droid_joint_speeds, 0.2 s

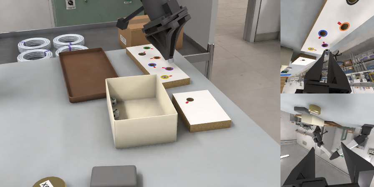R joints 64 -70 166 9 93 -22, 193 -91 125, 48 84 -26, -85 37 -37, 75. L joints -8 37 72 47 70 -60, 566 348 54, 41 -28 -86, 79 58 19, 14. Camera 387 -382 363, 13 86 -49, 99 -16 -1

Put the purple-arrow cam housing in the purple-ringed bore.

[0.00, 0.00, 0.00, 0.00, 0.00, 0.00, 0.00, 0.01, 0.03, 0.00, 0.00, 0.00, -0.01, 0.95]
